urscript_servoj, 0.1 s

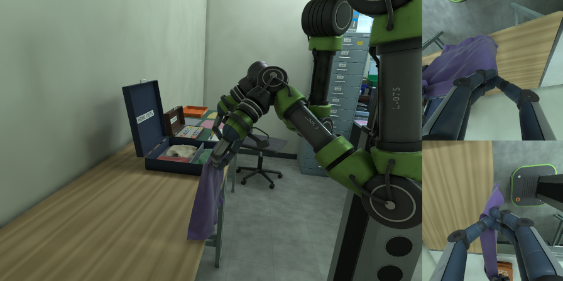R joints -41 -11 140 -28 -90 -150, 369 -50 1086, 12 0 -99, -99 -2 -12, 0, tips 0 -6 144, 12 3 146, -12 3 146. L joints -36 -20 145 -50 -105 -91, 366 138 1089, 40 -11 -91, 38 92 6, 0, tips 0 6 143, 12 -2 146, -12 -1 145. Torso joints 745. Base. Camera 291 768 1356, 14 -94 -31, -99 -16 5
servoj([-0.7236, -0.1918, 2.4479, -0.4919, -1.5714, -2.6230]) # right
rq_move(255) # right
set_thumb([0.000, -0.006, 0.144]) # right
set_index([0.012, 0.003, 0.146]) # right
set_middle([-0.012, 0.003, 0.146]) # right
servoj([-0.6329, -0.3475, 2.5322, -0.8703, -1.8356, -1.5848]) # left
rq_move(255) # left
set_thumb([0.000, 0.006, 0.143]) # left
set_index([0.012, -0.002, 0.146]) # left
set_middle([-0.012, -0.001, 0.145]) # left
set_torso([0.745])
set_base([0.000, 0.000, 0.0000])

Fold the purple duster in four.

servoj([-0.7188, -0.2461, 2.4440, -0.4787, -1.5327, -2.5976]) # right
set_thumb([0.000, 0.023, 0.126]) # right
set_index([0.012, -0.020, 0.133]) # right
set_middle([-0.012, -0.021, 0.132]) # right
servoj([-0.6921, -0.3905, 2.5065, -0.8840, -1.8299, -1.4975]) # left
set_thumb([0.000, -0.019, 0.127]) # left
set_index([0.012, 0.022, 0.131]) # left
set_middle([-0.012, 0.019, 0.133]) # left
